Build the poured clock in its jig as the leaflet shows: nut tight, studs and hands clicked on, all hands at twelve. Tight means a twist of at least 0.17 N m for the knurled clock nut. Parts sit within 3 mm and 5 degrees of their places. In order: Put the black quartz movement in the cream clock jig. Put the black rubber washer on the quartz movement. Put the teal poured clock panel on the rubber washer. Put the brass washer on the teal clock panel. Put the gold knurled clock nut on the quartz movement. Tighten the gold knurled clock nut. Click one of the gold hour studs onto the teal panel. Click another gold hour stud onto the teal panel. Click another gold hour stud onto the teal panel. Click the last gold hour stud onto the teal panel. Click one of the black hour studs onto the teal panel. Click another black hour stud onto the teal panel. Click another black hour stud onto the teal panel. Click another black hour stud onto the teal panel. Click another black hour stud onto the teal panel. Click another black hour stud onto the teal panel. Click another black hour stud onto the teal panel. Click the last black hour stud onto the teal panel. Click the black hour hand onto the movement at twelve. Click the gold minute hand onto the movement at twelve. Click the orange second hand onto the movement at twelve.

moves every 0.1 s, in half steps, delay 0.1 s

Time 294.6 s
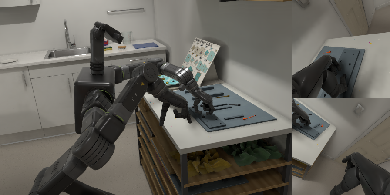C520 R520610483500600501600500509065t515491624i515599626m507544574r490540566l479539560e455598424 L563648575500600500409500541009t518470607i518436608m506457574r490460566l479461559e506602657

hold
hold
hold
L498510501
L497522499
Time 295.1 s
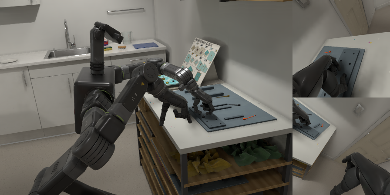C520 R520610483500600501600500509065t515491624i515599626m507544574r490540566l479539560e455598424 L563648575500600500409500541009t518470607i518436608m506457574r490460566l479461559e506602657

L497524499
L498516501
hold
L497500502
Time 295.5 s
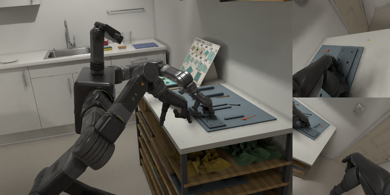C520 R520610483500600501600500509065t515491624i515599626m507544574r490540566l479539560e455598424 L563653575500600500409500541009t518470607i518436608m506457574r490460566l479461559e506604657

hold
hold
Lt499497500i500503500
L499500503t500495500i501505500
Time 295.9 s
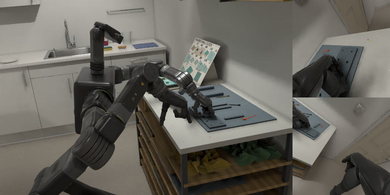C520 R520610483500600501600500509065t515491624i515599626m507544574r490540566l479539560e455598424 L563653575500600500409500541009t518470607i518436608m506457574r490460566l479461559e506604657

hold
Lt500497500i501505500
Lt500503500i500505500
Li500502500
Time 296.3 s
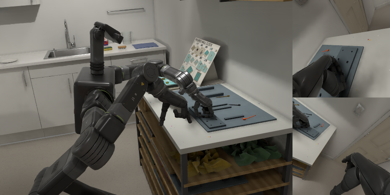C520 R520610483500600501600500509065t515491624i515599626m507544574r490540566l479539560e455598424 L563653575500600500409500541002t518466607i519441608m506457574r490460566l479461559e506604657

Lt500499498i500502499
Lt501495497i501503497m500500497r500500497l500500498
Lt501492497i501506497l501500497
L498496501m500500497r500500497
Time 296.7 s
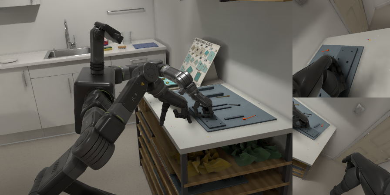C520 R520610483500600501600500509065t515491624i515599626m507544574r490540566l479539560e455598424 L563653575500600500409500541002t518466605i519443607m506457572r490460564l479461558e506605657

L498492501t500493498i501507498m500500497r500500497l501499498
L498486501i501507497m500500497r500500497l501499498
L498482501i501508496m500500497l500500498
L497480502t501492497m500500497r500500497l500500498
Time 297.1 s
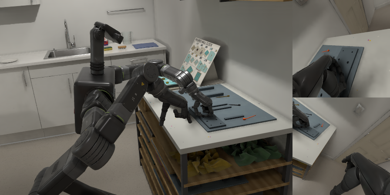C520 R520610483500600501600500509065t515491624i515599626m507544574r490540566l479539560e455598424 L563652575500600500409500541001t518466606i518443608m507457569r490460561l479460555e506604657

L497482502
L498480501m500500497r500499497l500499498
L498480501
L498486501
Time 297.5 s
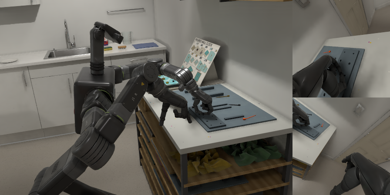C520 R520610483500600501600500509065t515491624i515599626m507544574r490540566l479539560e455598424 L563648575500600500409500541001t518466606i518443608m507457566r490460558l479460553e506602657

Li502508496m500499498r500499499l500499498
hold
hold
L495482510t500492496m500499499r499499499
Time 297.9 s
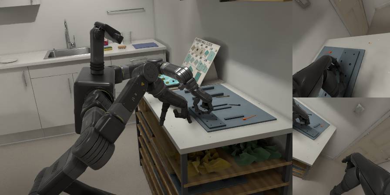C520 R520610483500600501600500509065t515491624i515599626m507544574r490540566l479539560e455598424 L563647575500600500409500541001t518466607i519443608m507456563r490459557l478458551e506602657

L489464524e489476519
L480450546e476470537
L470448565500498500500e463472553
L463460586
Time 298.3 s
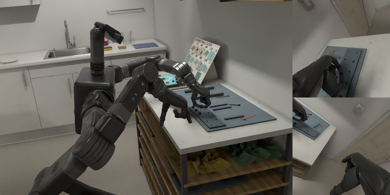C520 R520610483500600501600500509065t515491624i515599626m507544574r490540566l479539560e455598424 L560640581501600500409500541002t517466606i520443608m507455563r490458556l478458551e503598661

L457478599500496500500
L457492602
L455496603
L455498603498498501500
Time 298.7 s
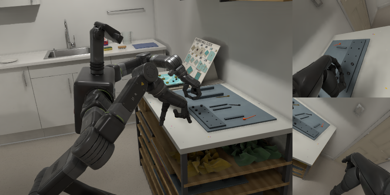C520 R520610483500600501600500509065t515491624i515599626m507544574r490540566l479539560e455598424 L552636602501600500408501539002t517466606i520443608m507455563r490458556l478458551e490597677

L455500603499496503500e409500559
L455500603
L455498600500498500500
L457500602
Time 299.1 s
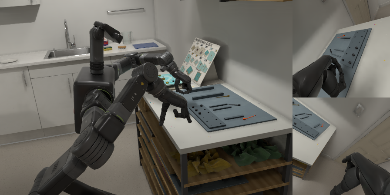C520 R520610483500600501600500509065t515491624i515599626m507544574r490540566l479539560e454598424 L542636624500600500407500537002t517466606i520443608m507455563r490458556l478458551e470598690

L457498602500498500500
L457498602501496502500t502492496r500499500
L457498602
L458500604500498500500
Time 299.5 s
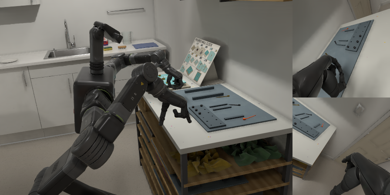C520 R520610483500600501600500509065t515491624i515599626m507544574r490540566l479539560e454598424 L533636645500600500406500535002t518466606i520443608m507455563r490458556l478458551e449599697

L458500604500496500500
L458498601
L458498601
L457500602501498502500e437504495
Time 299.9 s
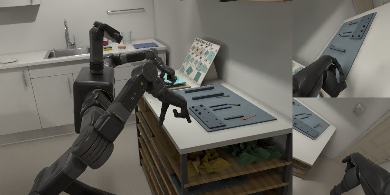C520 R520610483500600501600500509065t515491624i515599626m507544574r490540566l479539560e454598424 L524636667501600500406501533002t518466606i520443608m507455563r490457556l478458551e430599698

L457500602501496502500e445508493
L458498601
L459498603500498500500
L458500601500496500500
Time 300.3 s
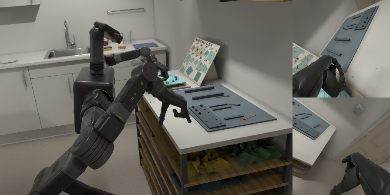C520 R520610483500600501600500509065t515491624i515599626m507544574r490540566l479539560e455598424 L515636689500600500405501531002t518466606i520443608m507455563r490457556l478458551e418600697

L458502601
L459512595501498502500
L465522585501498502500
L478530557
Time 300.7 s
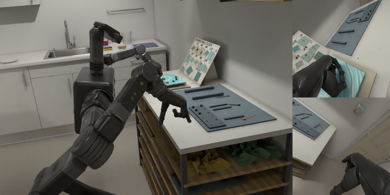C520 R520610483500600501600500509065t515491624i515599626m507544574r490540566l479539560e455598424 L506638710500600499404501529002t518466606i520443608m507455563r490457556l478458551e412600695

L489532531
L496522512
Le497508499
hold
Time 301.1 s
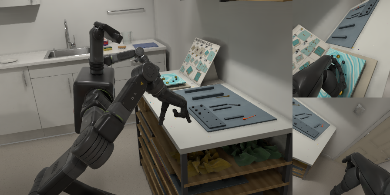C520 R520610483500600501600500509065t515491624i515599626m507544574r490540566l479539560e455598424 L503643717500600500404500529002t518466606i520443608m507455563r490457556l478458551e411600695

hold
hold
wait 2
L504498495
L506498494
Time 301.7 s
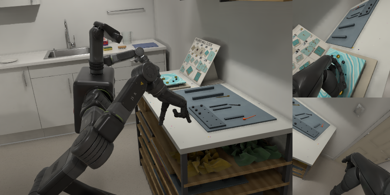C520 R520610483500600501600500509065t515491624i515599626m507544574r490540566l479539560e454598424 L503643716500600500404500529002t518466606i520443608m507455563r490457556l478458551e411601695

hold
Lt502493497i501508495
hold
hold
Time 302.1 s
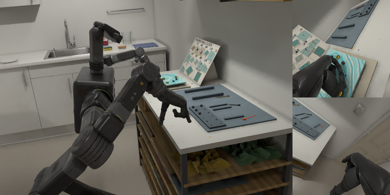C520 R520610483500600501600500509065t515491624i515599626m507544574r490540566l479539560e454598424 L504643716500600500404500529002t519466606i520443608m507455563r490457556l478458551e411601695

L502504499
L502510499
L502514499
L501512497
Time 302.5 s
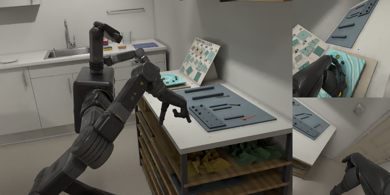C520 R520610483500600501600500509065t515491624i515599626m507544574r490540566l479539560e454598424 L504644716500600500404500529002t519466606i520443608m507455563r490457556l478458551e411601695

L501508497
L502506499
L502506499
L502504499
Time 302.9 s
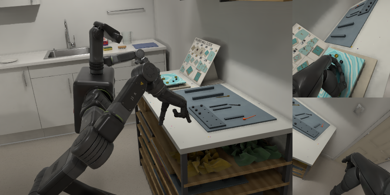C520 R520610483500600501600500509065t515491624i515599626m507544574r490540566l479539560e454598424 L504647716500600500404500529002t519466606i520443608m507455563r490457556l478458551e411601695

L502502499
hold
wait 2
L502502499
L502504499
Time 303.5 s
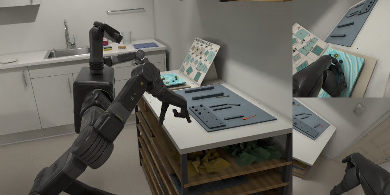C520 R520610483500600501600500509065t515491624i515599626m507544574r490540566l479539560e454598424 L504647716500600500404500529002t519466607i520443608m507455563r490457556l478458551e411601695

L502504499
L502506499
hold
hold
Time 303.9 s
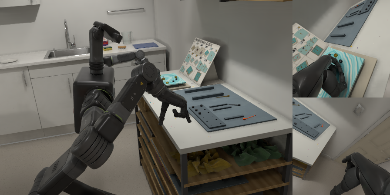C520 R520610483500600501600500509065t515491624i515599626m507544574r490540566l479539560e454598424 L504648716501600500404501529002t519466606i520443607m507455563r490457556l478458551e411601695

L502502499
L502500499
L502496499
L502494499
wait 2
L502498499t500496499i500504498
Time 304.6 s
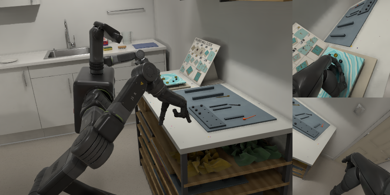C520 R520610484500600501600500509065t515491624i515599626m507544574r490540566l479539560e454598424 L504648716500600500404500529002t519466607i520443608m507455563r490457556l478458551e411601695

Lt500500499i500501500
Lt500501500i500499500
L502496499t500502500i500498500
L502480496t500503500i500497499
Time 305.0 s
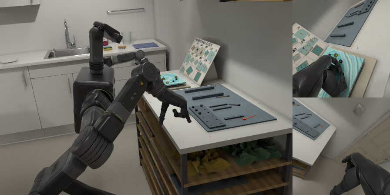C520 R520610483500600501600500509065t515491624i515599626m507544574r490540566l479539560e454598424 L504648716500600500404500529004t519468607i520442608m507455563r490457556l478458551e411601695

L507462488t500503501i500497500
L516450466t499503500i499495500m500501504r500501502l500501503
L527448442t499501499m500501506r500502506
L534462421i498497500r500501505l501502506
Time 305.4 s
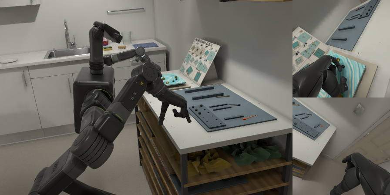C520 R520610483500600500600500509065t515491624i515599626m507544574r490540566l479539560e454598424 L506640711500600500404500529009t519471607i519438608m507456564r490458557l478459552e411601695

L542480406m500500506l501501503
L544492402t499499500m500500506r500502503l500500502
L544496402r500502503l500500502
L546500401r500501503
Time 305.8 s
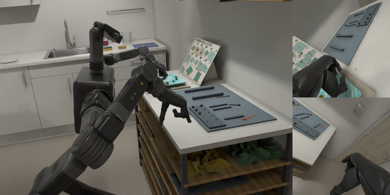C520 R520610483500600501600500509065t515491624i515599626m507544574r490540566l479539560e454598424 L514636692500600500404500529010t518471606i518436608m507456572r490460563l478460556e415600696

L546500401
L545498400r500499502l500500502
L543498401
L544498402
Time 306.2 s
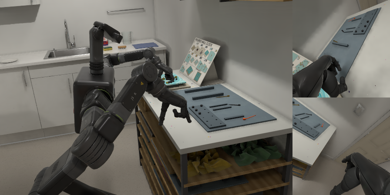C520 R520610483500600501600500509065t515491624i515599626m507544574r490540566l479539560e454598424 L523636671500600500404500529009t518470606i518436608m507456574r490460565l478460558e425599698

L544500402l501501501
L544500402m500500501
L544498402e590496492
L543498401e589490487
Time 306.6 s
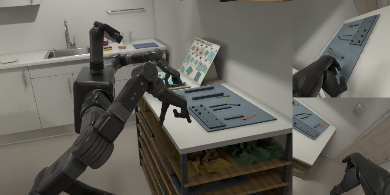C520 R520610483500600501600500509065t515491624i515599626m507544574r490540566l479539560e454598424 L533636650500600500404500529009t518470606i518436608m507456574r490460566l479461560e441600698

L542498403
L542500403
L542500403
L542498403
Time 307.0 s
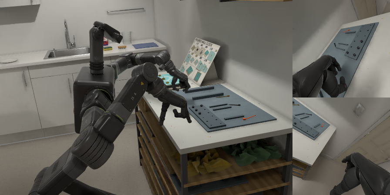C520 R520610483500600501600500509065t515491624i515599626m507544574r490540566l479539560e454598424 L542636629500600500404500529009t518470606i518436608m507456574r490460566l479461560e462598694

L543498401
L542498403e590490444
L542500403e586488437
L541502405e581494431
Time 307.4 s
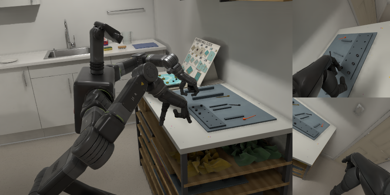C520 R520610483500600501600500509065t515491624i515599626m507544574r490540566l479539560e455598424 L551636608500600500404500529009t518470606i518436608m507456574r490460566l479461560e482598683

L539510406e575502428
L533530419e560512435
L526548438e543520448
L515552464
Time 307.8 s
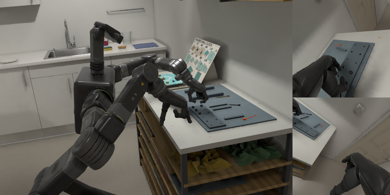C520 R520610483500600501600500509065t515491624i515599626m507544574r490540566l479539560e455598424 L559641589499600500404499529009t518470606i518436608m507456574r490460566l479461560e498598668

L506542487
L500524500
hold
hold
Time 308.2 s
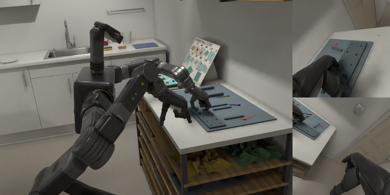C520 R520610483500600501600500509065t515491624i515599626m507544574r490540566l479539560e455598424 L561648586500600500404500529009t518470606i518436608m507456574r490460566l479461560e501602664

hold
hold
hold
L495498503
L493496504
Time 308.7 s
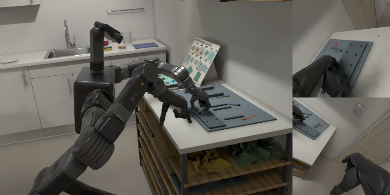C520 R520610483500600501600500509065t515491624i515599626m507544574r490540566l479539560e455598424 L561648586500600500404500529009t518470606i518436608m507456574r490460566l479461560e501602664

hold
L498498504
hold
hold
L498506501
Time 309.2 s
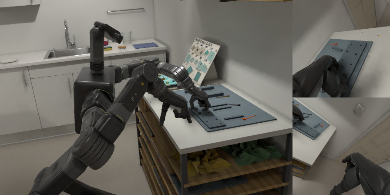C520 R520610483500600501600500509065t515491624i515599626m507544574r490540566l479539560e455598424 L560648586500600500404500529009t518470606i518436608m507456574r490460566l479461560e501602665

L498520501
L499526503
L499520503
L498510504
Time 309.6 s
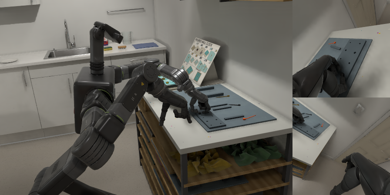C520 R520610483500600501600500509065t515491624i515599626m507544574r490540566l479539560e455598424 L560652586500600500404500529009t518470606i518436608m507456574r490460566l479461560e501604665

L497502502
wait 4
Lt500495500i500505500
hold
hold
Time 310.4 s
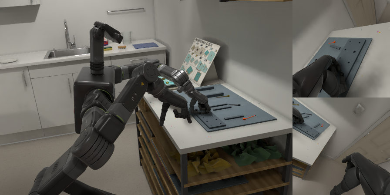C520 R520610483500600501600500509065t515491624i515599626m507544574r490540566l479539560e455598424 L560653586500600500404500529008t518470606i518437608m507456574r490460566l479461560e500605665

Lt500498500i501505500
Lt500503500
Lt500502499i500501499
Lt500497497i500502498m500500498r500500498l500499498
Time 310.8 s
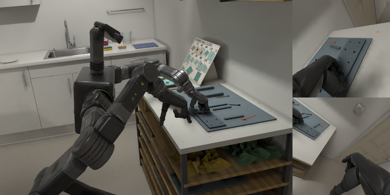C520 R520610483500600501600500509065t515491624i515599626m507544574r490540566l479539560e455598424 L560653586500600500404500529003t517467607i519442608m507456574r490460566l479461560e500605665

Lt501493496i501504497m500500497r500500497l501500497
Li501505497
Lt501494498i501507497m500500497r500500497l501500497
Lm500500497r500500497
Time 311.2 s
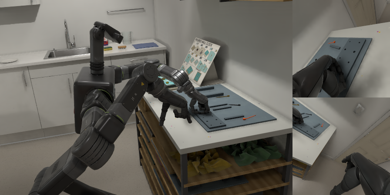C520 R520610483500600501600500509065t515491624i515599626m507544574r490540566l479539560e455598424 L560653586500600500404500529002t518466605i519442607m507456572r490460564l479461557e500605665

Lm500500497l500500498
Li501507497m500500497r500500497l500500498
L498494501m500500497l500500498
L498490501
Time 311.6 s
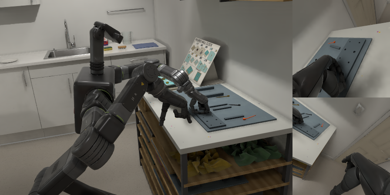C520 R520610483500600501600500509065t515491624i515599626m507544574r490540566l479539560e455598424 L560653586500600500404500529001t518466606i518443607m507456568r490460560l479461554e500605665

L498484501m500500497r500499497l500499498
L498482501
L499482503m500500497
L499482503
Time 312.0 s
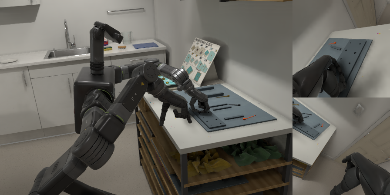C520 R520610483500600501600500509065t515491624i515599626m507544574r490540566l479539560e455598424 L560651586500600500404500529001t518466606i518443607m507456565r490459558l479460552e501604665

L498480504m500499498r500499499l500499499
L497484502
hold
L498496501i501507496r499498499l500499500
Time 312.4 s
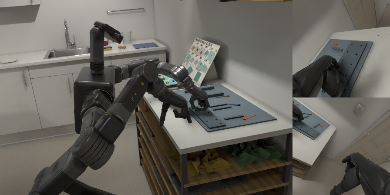C520 R520610483500600501600500509065t515491624i515599626m507544574r490540566l479539560e455598424 L560647586500600500404500529002t518466606i518443607m507455563r490459556l478459551e501602665

hold
hold
L498488508500498500500
L496474517500496500500
L493456538500492500500e482474524
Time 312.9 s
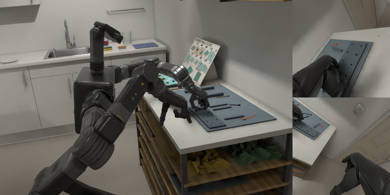C520 R520610483500600501600500509065t515491624i515599626m507544574r490540566l479539560e455598424 L560647587500600500404500529002t518466606i518443607m507455562r490457556l478458551e500602665

L490446561500488500500e471468536
L485452584499484498500e454474551
L483472599500480500500
L483488609500478500500
